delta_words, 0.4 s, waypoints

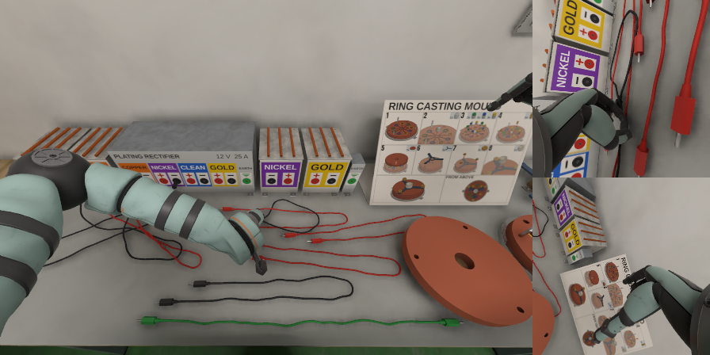R 409 166 287, 27 96 11, -36 0 93, 61, tips 13 -11 103, 13 89 104, 5 37 63. L -55 503 296, -38 90 23, -52 0 -86, 0, tips 14 -32 93, 16 -41 94, 6 -37 54. Base. Head 0 34. Camera 508, 0 72 70, 100 0 0

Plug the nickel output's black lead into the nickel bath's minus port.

R right 0 close 1t500500500i500500500m500500501 L right 0 open 60t499542509i496447507m500501507 B500500500
